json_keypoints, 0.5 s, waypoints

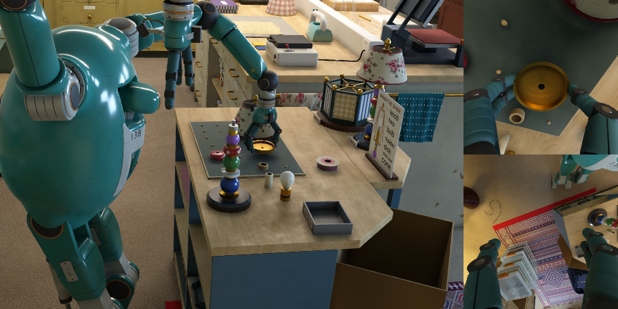R 308 -315 1248, 0 0 -100, 0 100 0, 126, tips 0 -75 146, 12 74 147, -12 74 147. L 466 445 807, 0 0 -100, 81 58 0, 77, tips 0 49 145, 12 -45 146, -12 -45 146. Base. Camera 531 -1464 1651, -8 90 -42, 99 12 6
{"right": {"points": [307.3, -314.5, 1368.4, 307.8, -387.7, 1248.6, 307.8, -241.6, 1248.3], "thumb": [0.0, -74.9, 145.6], "index": [11.5, 73.6, 146.7], "middle": [-11.5, 73.6, 146.7]}, "left": {"points": [465.6, 444.4, 927.3, 504.9, 473.0, 807.4, 426.1, 416.5, 807.3], "thumb": [0.0, 49.4, 145.4], "index": [11.5, -44.8, 146.5], "middle": [-11.5, -44.6, 146.4]}, "base": [0.0, 0.0, 0.000]}

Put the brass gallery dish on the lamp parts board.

{"right": {"points": [307.4, -314.6, 1368.8, 307.8, -387.9, 1249.0, 307.8, -241.8, 1248.7]}, "left": {"points": [466.6, 446.6, 910.3, 499.9, 470.2, 790.2, 432.7, 422.9, 790.4], "thumb": [0.0, 34.5, 144.7], "index": [11.5, -32.2, 145.5], "middle": [-11.5, -33.1, 145.5]}, "base": [0.1, 0.0, 0.000]}
